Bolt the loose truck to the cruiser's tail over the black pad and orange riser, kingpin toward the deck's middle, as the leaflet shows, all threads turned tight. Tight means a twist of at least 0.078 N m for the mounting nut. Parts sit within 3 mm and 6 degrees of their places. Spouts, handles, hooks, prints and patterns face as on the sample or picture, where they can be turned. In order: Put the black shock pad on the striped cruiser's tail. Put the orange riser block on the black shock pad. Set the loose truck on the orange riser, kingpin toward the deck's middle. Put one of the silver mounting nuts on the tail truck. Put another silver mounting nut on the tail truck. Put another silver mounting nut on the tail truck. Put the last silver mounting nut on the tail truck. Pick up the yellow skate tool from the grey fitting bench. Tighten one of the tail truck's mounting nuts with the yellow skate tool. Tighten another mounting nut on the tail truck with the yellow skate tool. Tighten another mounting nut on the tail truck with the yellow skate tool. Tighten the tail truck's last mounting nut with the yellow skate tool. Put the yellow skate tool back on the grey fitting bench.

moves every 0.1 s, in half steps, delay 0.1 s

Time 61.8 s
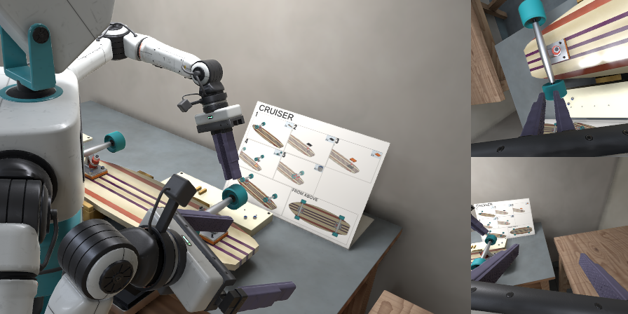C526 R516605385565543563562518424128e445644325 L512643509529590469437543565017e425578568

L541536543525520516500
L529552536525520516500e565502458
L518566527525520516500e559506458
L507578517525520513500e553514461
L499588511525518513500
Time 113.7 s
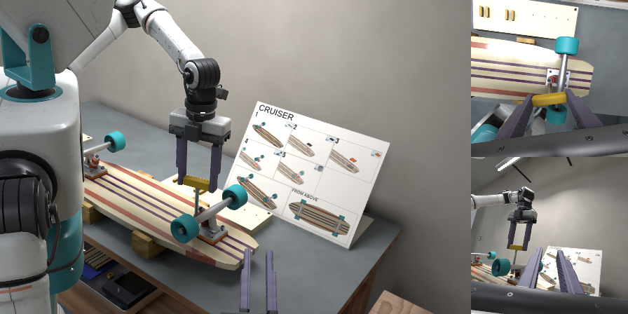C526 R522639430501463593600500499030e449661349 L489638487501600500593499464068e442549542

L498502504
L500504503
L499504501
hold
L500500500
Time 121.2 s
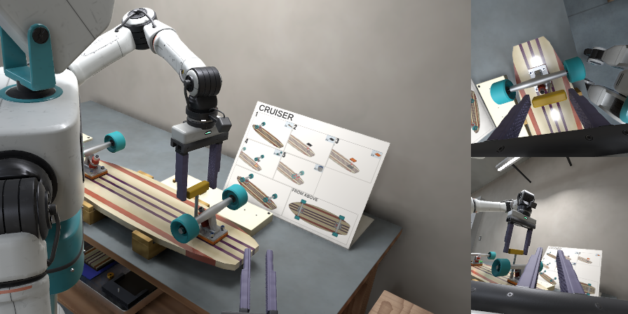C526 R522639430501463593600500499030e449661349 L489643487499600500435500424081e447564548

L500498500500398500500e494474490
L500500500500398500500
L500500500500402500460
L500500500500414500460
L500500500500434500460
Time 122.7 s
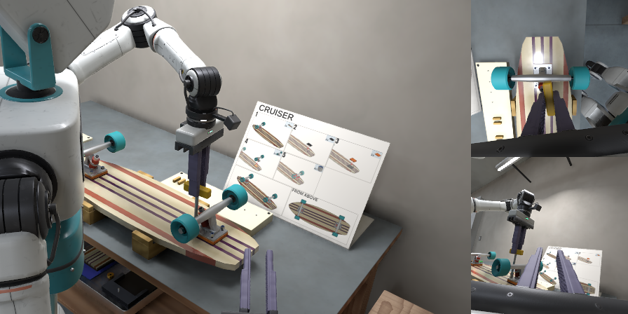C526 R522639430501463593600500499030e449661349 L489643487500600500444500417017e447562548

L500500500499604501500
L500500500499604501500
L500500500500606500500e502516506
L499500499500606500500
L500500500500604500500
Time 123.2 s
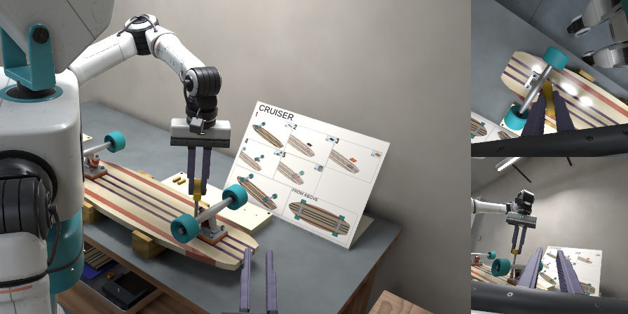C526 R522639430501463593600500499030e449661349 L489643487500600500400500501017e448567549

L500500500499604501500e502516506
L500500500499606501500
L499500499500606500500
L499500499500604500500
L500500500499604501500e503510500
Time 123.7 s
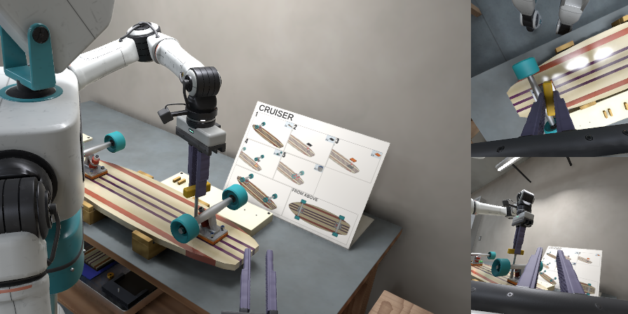C526 R522639430501463593600500499030e449661349 L489643487500600500446500584017e449572551

L500500500499606501500
L499500499500606500500
L499500499500604500500
L500500500499602501500
L500500500499588501500e501510501
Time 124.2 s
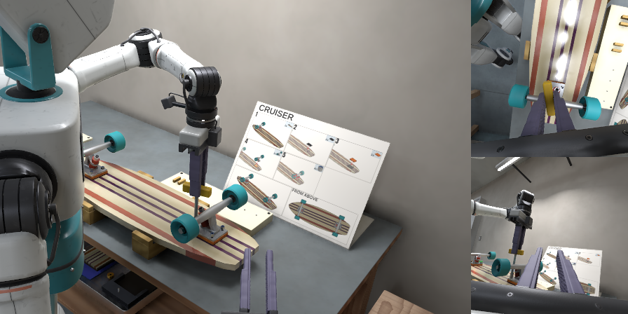C526 R522639430501463593600500499030e449661349 L489643487500600500540500592017e450576551

L499500499500570500500
L499500499500540500500
hold
hold
L500500500500500500540
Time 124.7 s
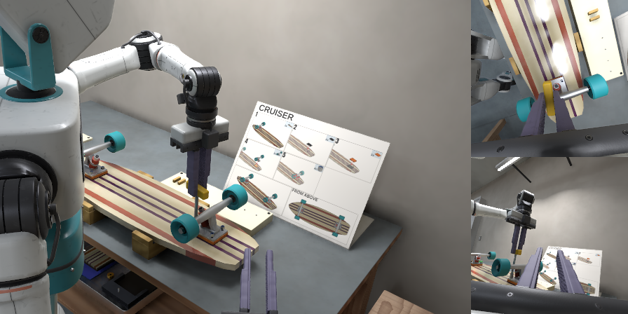C526 R522639430501463593600500499030e449661349 L489643487500600500574500567017e450578551

L500500500500500500540
L500500500500500500540
L500500500500500500540
L500500500500500500540
L500500500500500500540
L500500500500500500526
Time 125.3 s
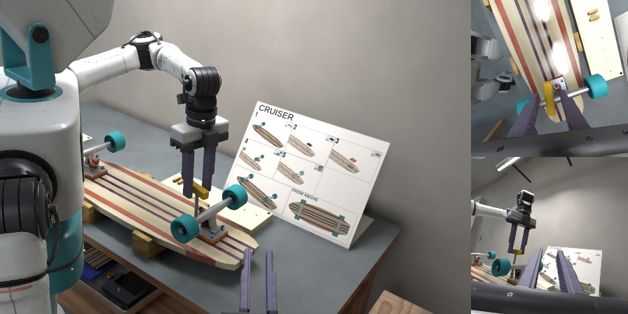C526 R522639430501463593600500499030e449661349 L489643487500600500574500567055e450578551

hold
hold
hold
L500500500500496500500
L500500500500472500500
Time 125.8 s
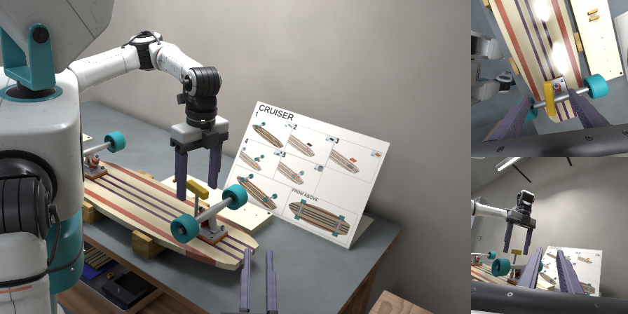C526 R522639430501463593600500499030e449661349 L489643487500600500574500567081e450578551

L500500500500444500500
L500500500499418501500e497484497
L500500500499400501500
L500500500500392500500
L500500500500392500500
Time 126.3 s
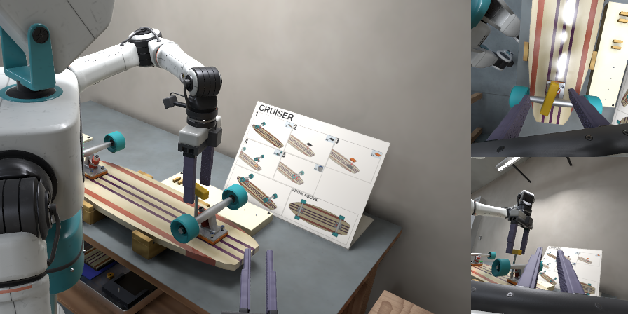C526 R522639430501463593600500499030e449661349 L489643487500600500525501597081e449575551

L500500500500392500500
L500500500500392500500e496478496
L500500500500392500500
L500498500500392500500
L500500500500392500500
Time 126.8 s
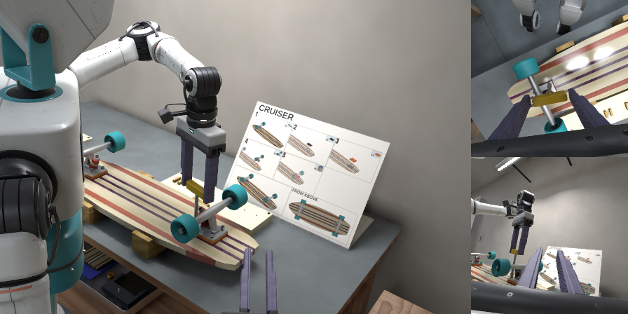C526 R522639430501463593600500499030e449661349 L489643487500600500431500572081e448571550

L500500500500392500500e496482496
L500500500499392501500
L500500500500392500500
L500500500500392500500e495478494
L499500499500392500500
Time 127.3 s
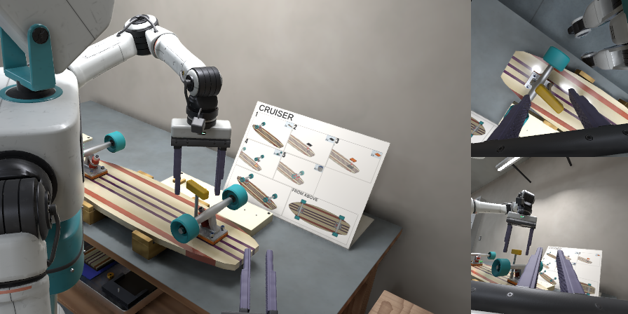C526 R522639430501463593600500499030e449661349 L489643487500600500402500479081e448567549

L500498500500392500500
L500500500500392500500
L500500500500392500500e495476491
L500500500500392500500
L500500500500392500500
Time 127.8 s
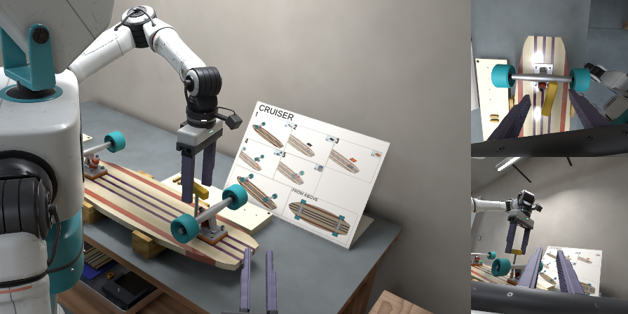C526 R522639430501463593600500499030e449661349 L489643487499600500466500406081e446561547

L500500500500392500500
L500500500500392500500e492472485
L500500500501394501500
L500498500501394501500
L500500500501392499500
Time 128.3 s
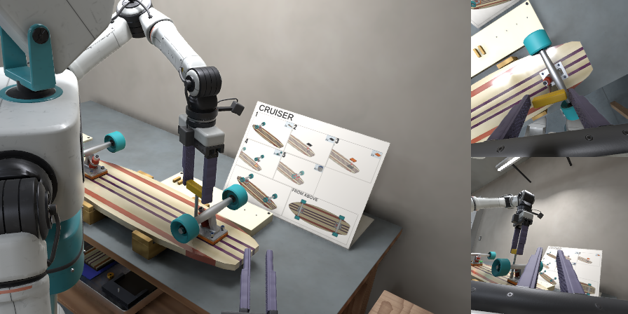C526 R522639430501463593600500499030e449661349 L489643487499600500562500422081e445555544

L500500500501392499500
L500500500500394500460e493470480
L500500500500408500460
L500500500500428500460
L500500500500460500500
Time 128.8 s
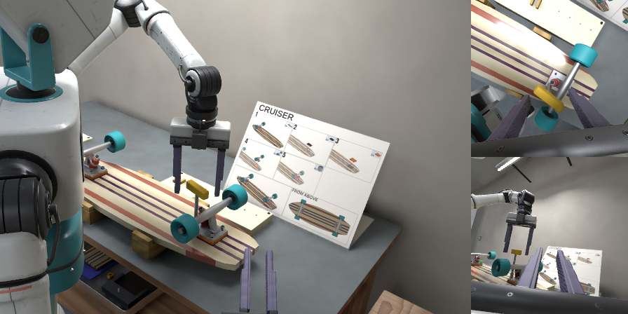C526 R522639430501463593600500499030e449661349 L489643487500600500600500507081e443547539

L500500500500492500460
L500500500500528500460
L500500500500558500467
L500500500500582500500
L500500500500600500500
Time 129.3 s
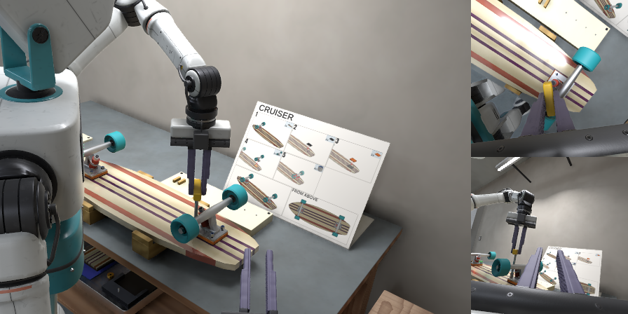C526 R522639430501463593600500499030e449661349 L489643487500600500600500503017e443548540

L500500500500606500500
L500500500500608500500e506524516
L500500500499608501500
L500500500499608501500
L500500500500608500500
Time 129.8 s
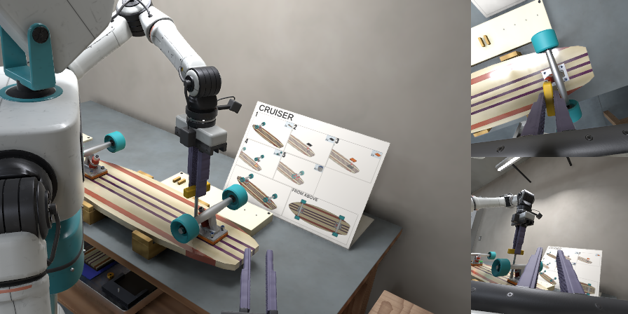C526 R522639430501463593600500499030e449661349 L489643487500600500558500419017e445555544

L500500500500608500500e502522514
L500500500500608500500
L500500500499608501500
L500500500499608501500e502520511
L500500500500608500500
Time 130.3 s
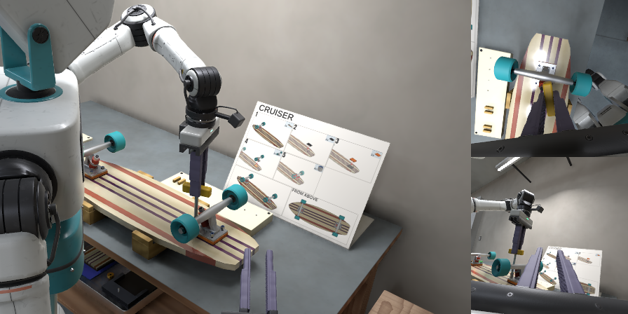C526 R522639430501463593600500499030e449661349 L489643487500600500462500408017e447562548

L500500500500608500500
L500500500499608501500
L500500500499608501500e502516506
L499500499500608500500
L499500499500610500500
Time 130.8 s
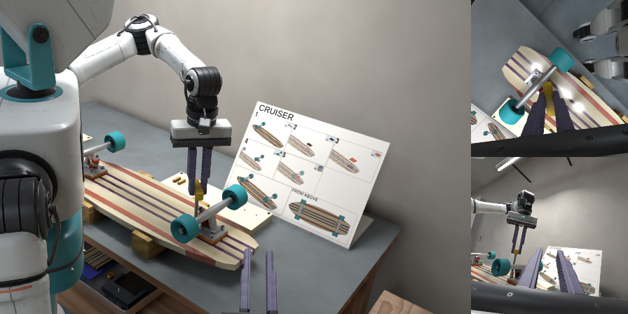C526 R522639430501463593600500499030e449661349 L489643487499600500401499484017e448567549

L500500500499610501500
L500500500499608501500e501514504
L500500500499608501500
L499500499500608500500
L499500499500608500500
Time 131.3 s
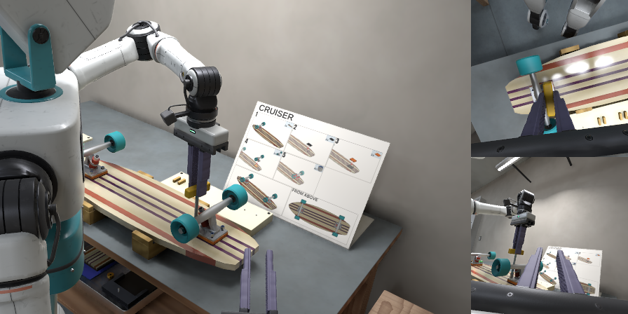C526 R522639430501463593600500499030e449661349 L489643487500600500435500576017e449572550

L500500500499608501500e503512503
L500500500499608501500
L500500500500608500500
L499500499500606500500
L500500500500592500500e500508503
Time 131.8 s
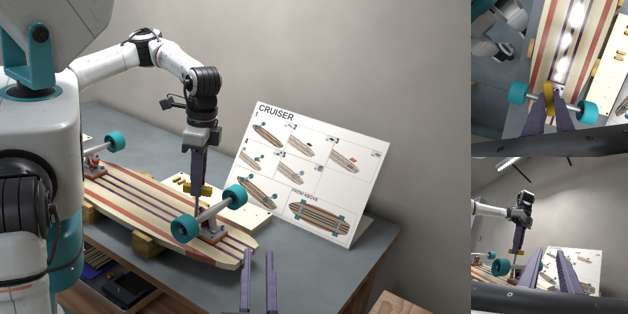C526 R522639430501463593600500499030e449661349 L489643487500600500530500595017e450576551

L500500500500572500500
L500500500500540500500
L500500500500514500500
hold
hold
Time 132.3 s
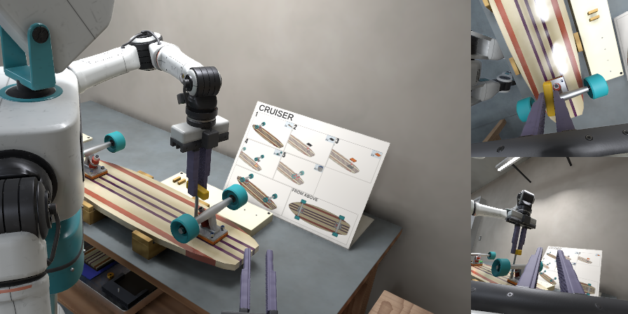C526 R522639430501463593600500499030e449661349 L489643487500600500575500567017e450578551

L500500500500500500540
L500500500500500500540
L500500500500500500540
L500500500500500500540
L500500500500500500532
hold
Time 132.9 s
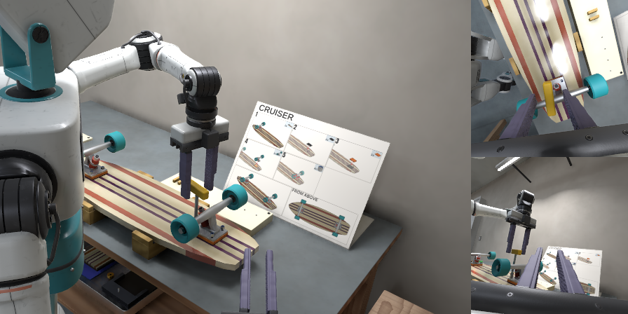C526 R522639430501463593600500499030e449661349 L489643487500600500575500566057e450578551

hold
hold
hold
hold
L500500500500494500500
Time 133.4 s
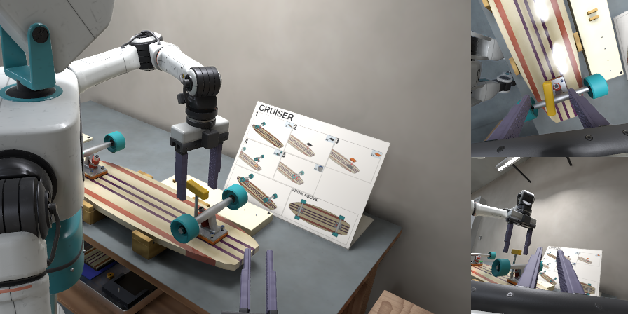C526 R522639430501463593600500499030e449661349 L489643487500600500575500566080e450578551

L500500500500470500500
L500500500500444500500
L500500500500418500500
L500500500500402500500e497484497
L499500499500394500500
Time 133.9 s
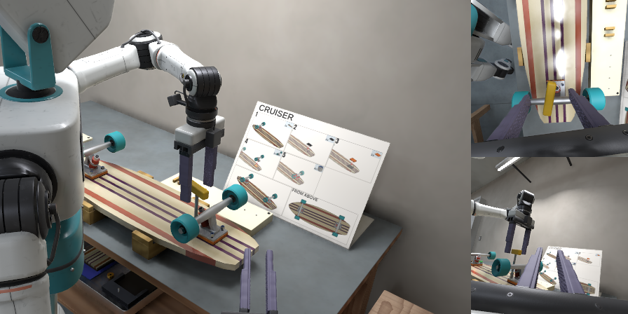C526 R522639430501463593600500499030e449661349 L489643487500600500544500590080e450577551

L499500499500392500500
L500500500499392501500e496484498
L501500501499392501500
L500500500500392500500
L500500500500392500500
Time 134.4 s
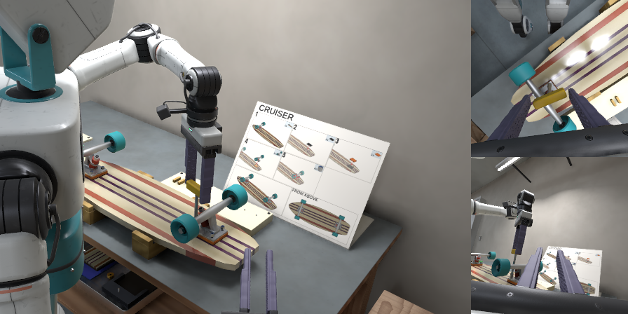C526 R522639430501463593600500499030e449661349 L489643487499600500447500585080e449573551

L500500500500392500500e496480496
L500500500500392500500
L500498500500392500500
L500500500500392500500
L500500500500392500500e495478494
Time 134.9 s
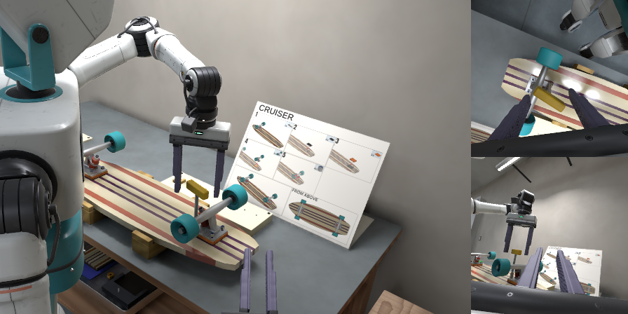C526 R522639430501463593600500499030e449661349 L489643487500600500400500500080e448568550

L500500500500392500500
L500500500500392500500
L500500500500392500500
L500500500500392500500e495474491
L500500500500392500500
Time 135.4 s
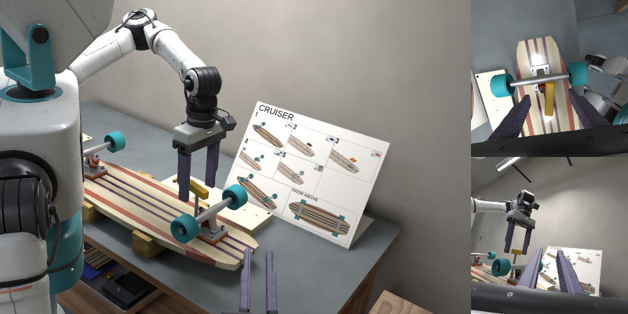C526 R522639430501463593600500499030e449661349 L489643487500600500447500415080e447564548

L500500500500392500500
L500500500500392500500
L500500500500392500500e492472485
L500500500501392501500
L500498500500392500500
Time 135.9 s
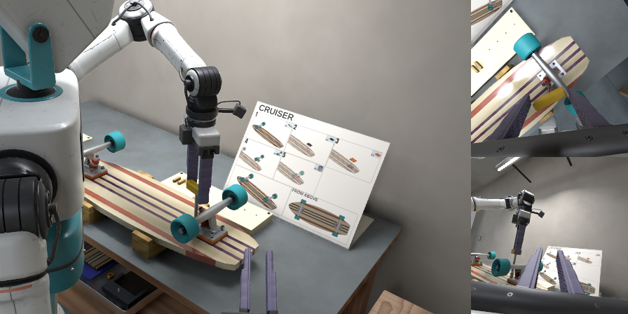C526 R522639430501463593600500499030e449661349 L489643487500600499545500411080e445557545

L500498500500392500500
L499500501500392500500
L500500500500396500460
L500500500501410501460e494470478
L500500500501428501460
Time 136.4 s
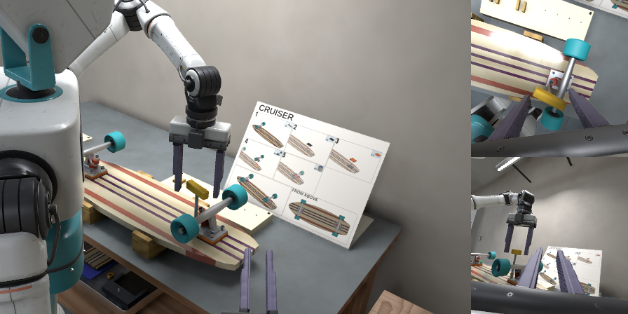C526 R522639430501463593600500499030e449661349 L489643487500600499600500490080e443550542

L501500499500460500460
L500500500500492500460
L500500500500526500463
L500500500500556500500
L500500500500582500500
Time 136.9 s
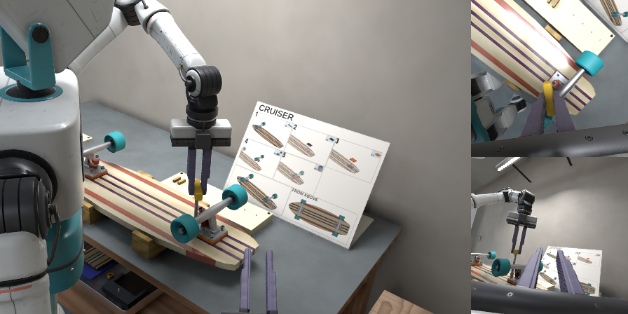C526 R522639430501463593600500499030e449661349 L489643487500600500599500516017e443547539

L500500500500598500500
L500500500500606500500
L500500500500606500500
L500500500499606501500e503524516
L500500500499606501500
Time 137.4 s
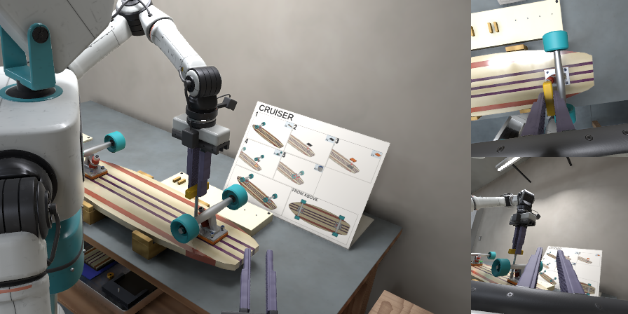C526 R522639430501463593600500499030e449661349 L489643487500600500574501433017e445554544

L500500500499606499500
L500500500499604499500
L500500500499590501500
L500500500500570500500e502512506
L500500500500540500500
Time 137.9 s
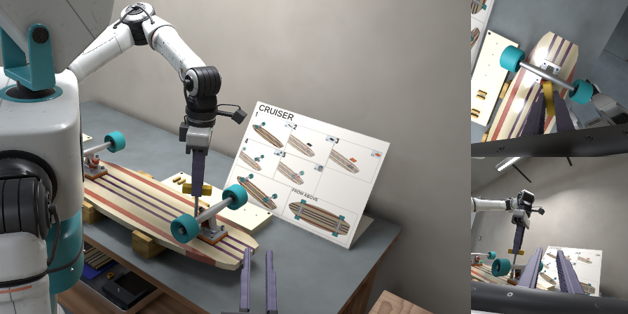C526 R522639430501463593600500499030e449661349 L489643487500600500489500401017e446561547

L500500500500514500500
hold
hold
L500500500500526500500
L500500500500554500500
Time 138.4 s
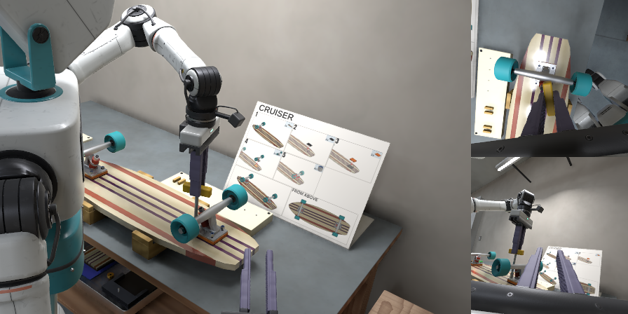C526 R522639430501463593600500499030e449661349 L489643487500600500471500404017e446562548

L500500500500576500500
L500500500499590501500e502514506
L500500500499596501500
L499500499500596500500
L499500499500584500500
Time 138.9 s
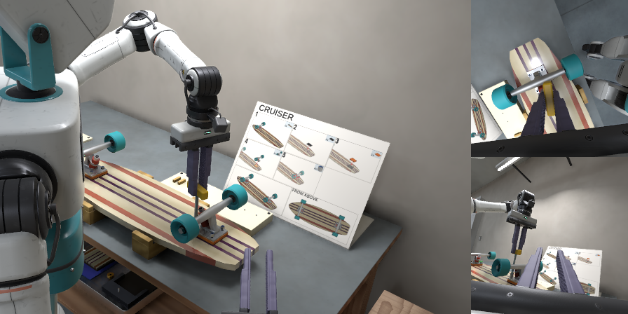C526 R522639430501463593600500499030e449661349 L489643487500600500415500447017e447566549

L500500500499566501500
L500500500499536501500
L499500499500512500500
hold
hold
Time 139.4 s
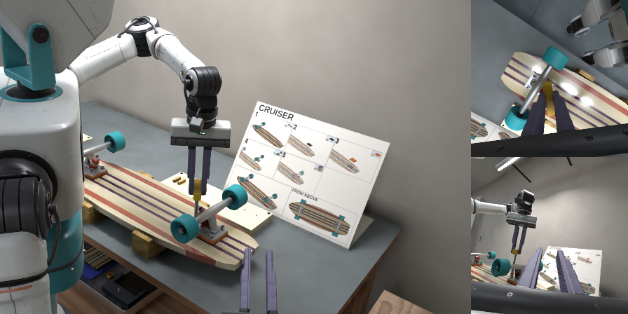C526 R522639430501463593600500499030e449661349 L489643487500600500400500493017e448569550

L500500500499526501500
L500500500499554501500e500504503
L500500500499578501500
L500500500500592500500
L500500500500598500500
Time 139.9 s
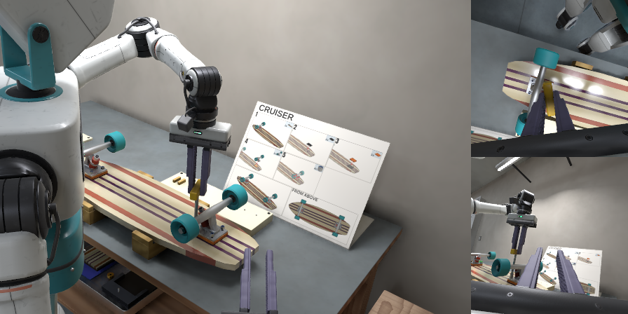C526 R522639430501463593600500499030e449661349 L489643487500600500404500529017e448570550

L500500500500596500500e501514504
L500500500499584501500
L500500500500566500500
L499500499500538500500
L499500499500514500500
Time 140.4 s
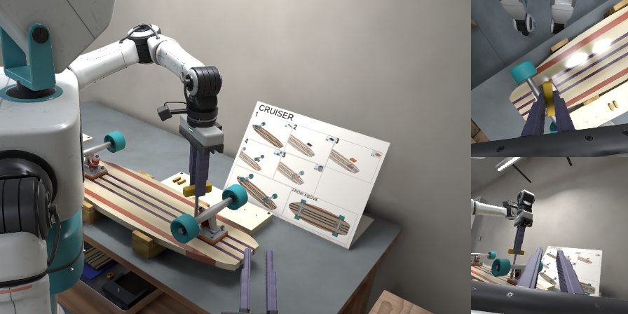C526 R522639430501463593600500499030e449661349 L489643487500600500454500589017e449574551

hold
hold
L500500500500526500500
L500500500500556500500e501502499
L500500500499578501500
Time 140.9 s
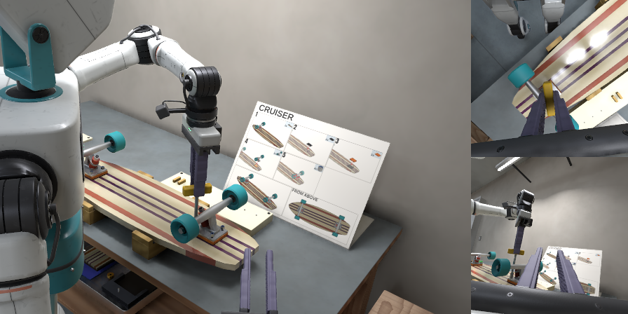C526 R522639430501463593600500499030e449661349 L489643487500600500467500594017e449574551

L500500500499592501500
L500500500500600500500
L500500500500598500500e503510500
L500500500500586500500
L500500500500568500500
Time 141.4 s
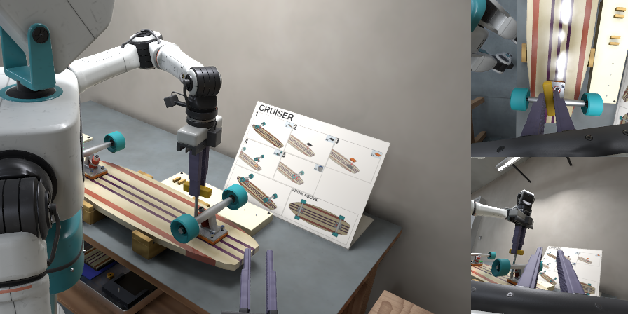C526 R522639430501463593600500499030e449661349 L489643487500600500548500588017e450577551

L500500500500538500500
hold
L500500500500502500500
hold
hold
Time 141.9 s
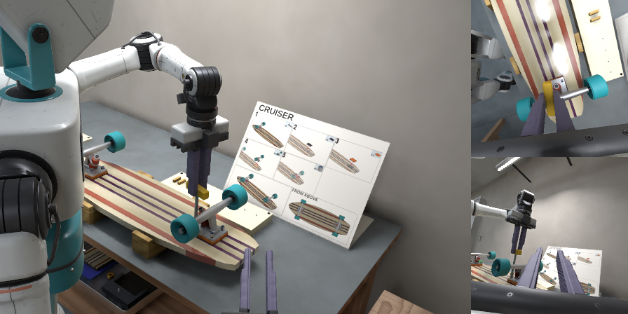C526 R522639430501463593600500499030e449661349 L489643487500600500574500568017e450578551

L500500500500500500540
L500500500500500500540
L500500500500500500540
L500500500500500500540
L500500500500500500540
L500500500500500500540
L500500500500500500524
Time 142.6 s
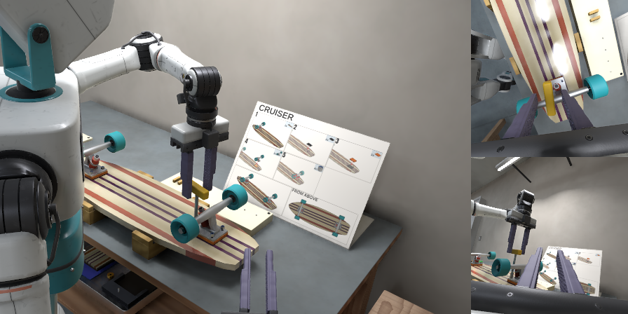C526 R522639430501463593600500499030e449661349 L489643487500600500574500568057e450578551

hold
hold
hold
L500500500500494500500
L500500500500472500500
